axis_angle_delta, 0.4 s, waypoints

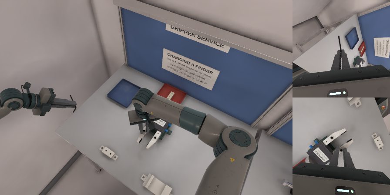R 599 -95 76, 0 0 -100, -42 91 1, 17. L 630 278 135, 50 -50 -71, 50 -50 71, 5. Base. Camera 215 -200 906, 57 14 -81, 22 -97 -1

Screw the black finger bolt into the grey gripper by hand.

right position: 0.0 0.0 0.0; rotation: -0.22 -0.22 0.95 1.2; gripper: 0.0
left position: 0.0 0.0 0.0; gripper: 0.0
base: 0.0 0.0 0.0
